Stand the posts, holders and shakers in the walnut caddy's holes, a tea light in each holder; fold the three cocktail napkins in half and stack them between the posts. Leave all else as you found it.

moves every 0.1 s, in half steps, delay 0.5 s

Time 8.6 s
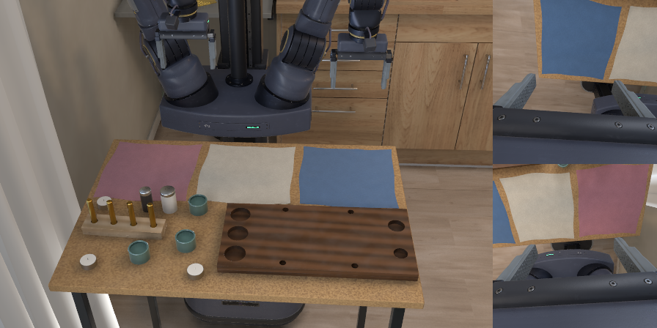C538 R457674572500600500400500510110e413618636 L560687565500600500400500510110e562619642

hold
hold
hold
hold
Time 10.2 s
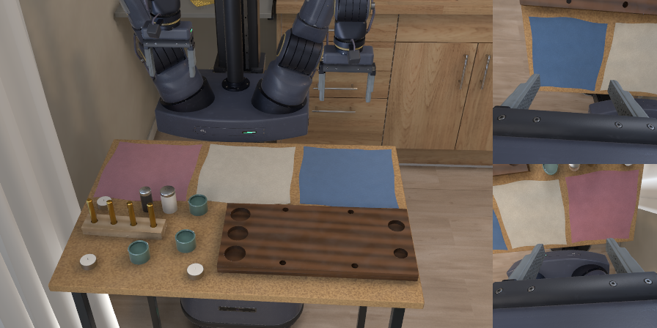C538 R444681577500600497401500512075e406618647 L547692556499600496401499514090e561619634

R432536538496504500493 L416528460490508502493
R442530532496502502500 L412528460490508502500
R456522526498502502497 L412528462490506502495
R470514518 L410528466492508502500
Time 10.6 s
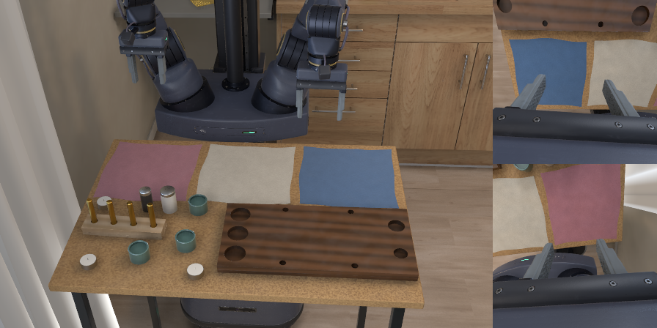C538 R428689585499600495401500515054e401621663 L532697547498600490402500518076e558620622

R480510512 L408528470492508502494
L408528472492508502500
R498500504498502500500 L406528474494506504495
L406528478494506504500
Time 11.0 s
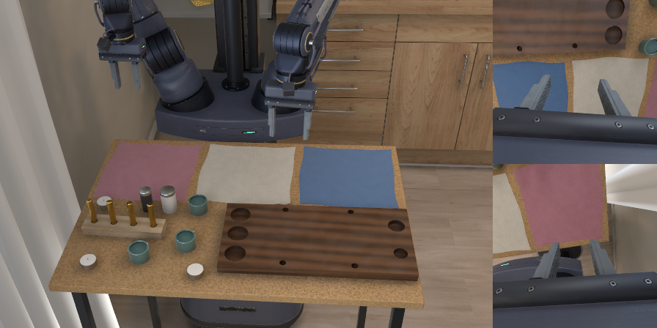C538 R414697592499600492402500518040e401623673 L513703537496599484403500524063e551622610

L408526480494508502495
L410526480492508502500
L406526478492508504495
L406526478494506504500
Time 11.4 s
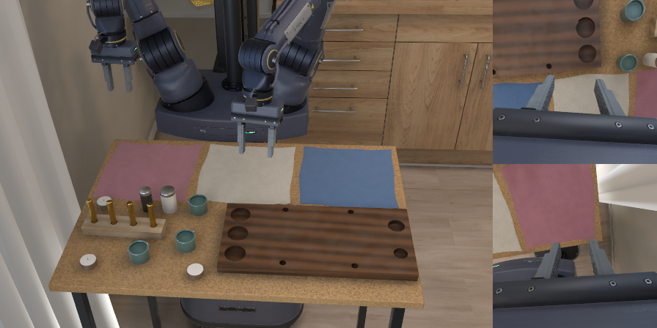C538 R411699594499600492402500518040e401624675 L493710530494598479404500529052e541626599

L408526478494506502495
L408528478494508502500
L410526480494508502496
L418522482494506504500
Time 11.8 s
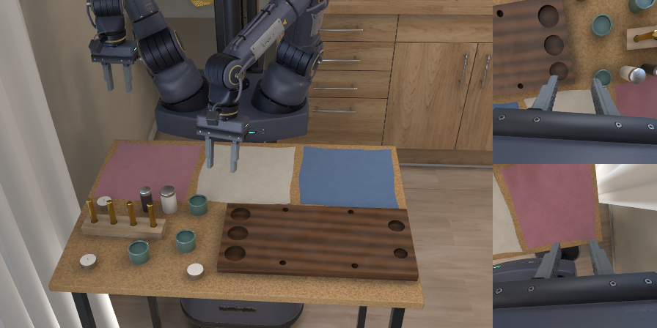C538 R411699594499600491402500519040e401624675 L473716525491597476406500534042e528631590

L428520484494506504500
L444516486494504502500
L456512490496504502497
L468508494
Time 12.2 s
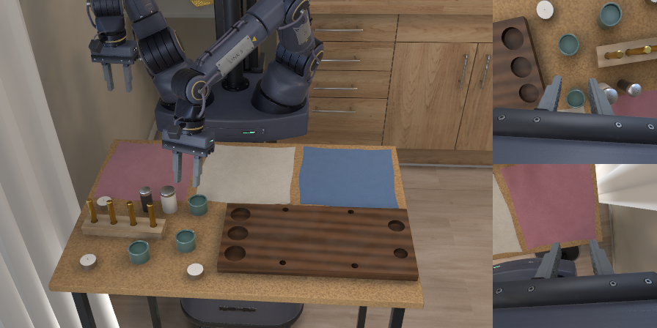C538 R410699594499600491402500519040e401624675 L450723520488595472408500539033e513640583

L480504496498502502500
hold
L500498500
L502498502
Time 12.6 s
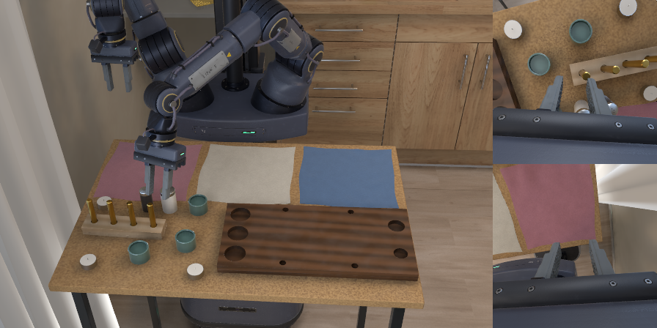C538 R410699594499600491402500519040e401624675 L437727516486594470409500542030e503647581

hold
hold
hold
L504496502
